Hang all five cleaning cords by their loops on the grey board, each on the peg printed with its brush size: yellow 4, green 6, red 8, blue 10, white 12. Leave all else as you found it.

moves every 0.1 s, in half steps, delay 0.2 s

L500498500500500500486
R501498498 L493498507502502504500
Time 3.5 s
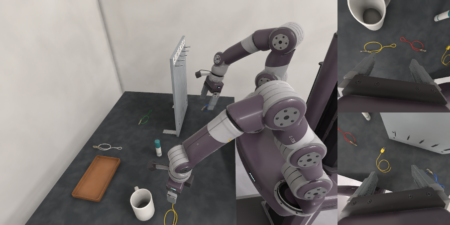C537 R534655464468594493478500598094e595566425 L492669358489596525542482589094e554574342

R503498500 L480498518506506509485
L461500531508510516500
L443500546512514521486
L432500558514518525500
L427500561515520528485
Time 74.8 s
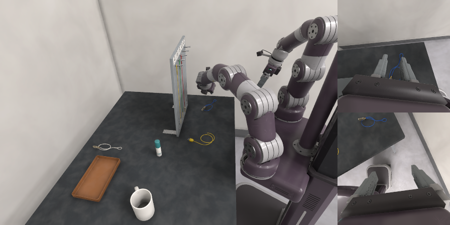C537 R616655503472594517554500584094e632565433 L550674526525572564587512452035e554602429

L522558511496496488500
L514534505
L507516500
hold
L501500498
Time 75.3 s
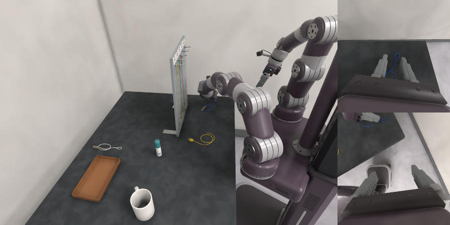C537 R616655503472594517554500584094e632565433 L556691529532572562589500454035e553613436

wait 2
L501500498500502500485
L504504498500508500500
L505508496501512498500
L505510496501514498500
L505510496498514499500
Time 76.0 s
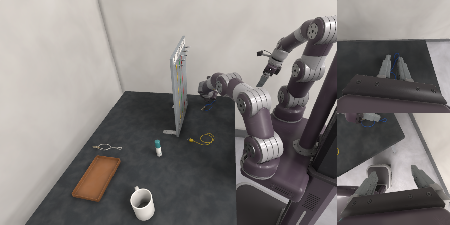C537 R616655503472594517554500584094e632565433 L557692529533572561588500452020e553614437

L504508498500510500500
L504508498
L503506500
L503506500
L503508500
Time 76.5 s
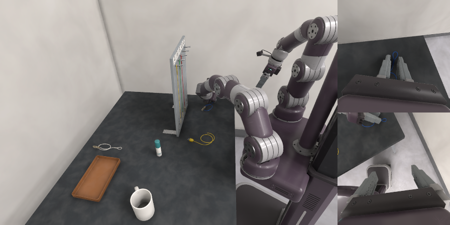C537 R616655503472594517554500584094e632565433 L558695529539572557583500444020e552618438

L501508498
L501508498
L500498497
hold
hold
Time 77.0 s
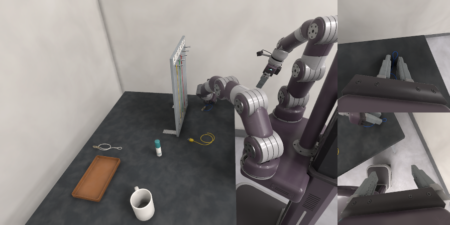C537 R616655503472594517554500584094e632565433 L559696529539571558583500444020e552619439

hold
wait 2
L500498497500502500486
hold
L500498497500500500500
L501498498500500500497
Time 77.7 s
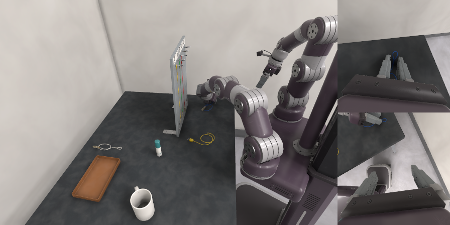C537 R616655503472594517554501584094e632565433 L559696529540572557582500443019e552619439

hold
hold
L500498497500500500509
hold
hold
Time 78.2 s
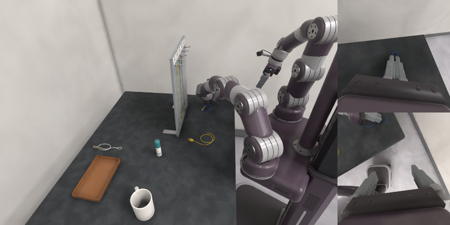C537 R616655503472594517554500584094e632565433 L559696529540572557582500443003e552619439

hold
hold
hold
L498476496
L494450491
L490420486502498504500
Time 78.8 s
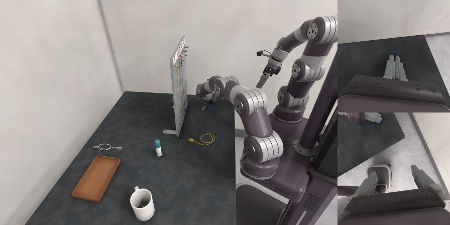C537 R616655503472594517554501584094e632565433 L558696529540572557582500443003e552619439

L485402480503498510500
L478400472505496521500
L473410469507494532500
L473420469511492537500
L474430472511492537500
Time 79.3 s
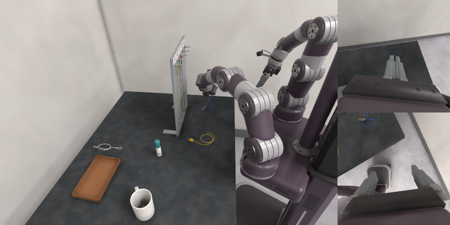C537 R616655503472594517553501584094e632565433 L555677525533573560583508445003e553604431

L477440474511488537500
L480452476511486537500
L482456477513484536500
L485458480516484533500
Re501500498 L490462486514488525500e515436496
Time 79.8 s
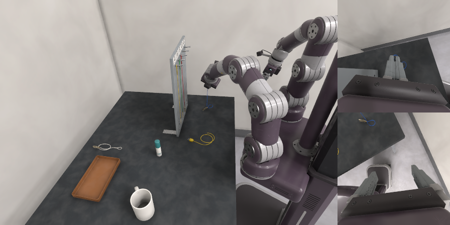C537 R616655503472594517554501584094e632565433 L548660519503572570580540455003e561588417

Re500502500 L494474488510492517500e507444507
L492484487507494515500e508466503
L490486486505494513500
L492480484507494515500
L489466478509492521500
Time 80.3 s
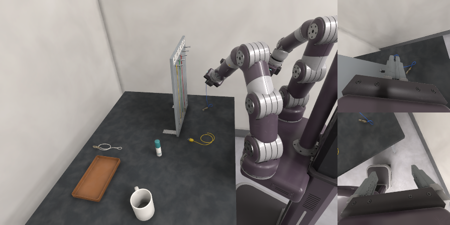C537 R616655503472594517553501584094e632565433 L546652515483563576574559468003e565575415

L484448471516490529500
L477436464517488534500
L475426463517488534500
L469418464517490534500
L464412465516492536500
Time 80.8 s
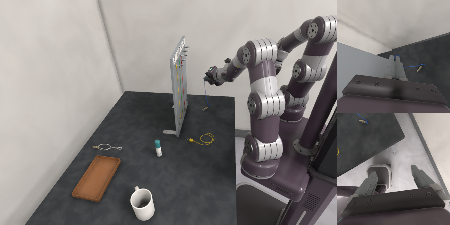C537 R616655503472594517554501584094e632565433 L542641509465547581561577481003e568571408

L464408465518492537500
L465406466519494535500
L469414468519494533500
L472424473516494529500
L477436477514496525500
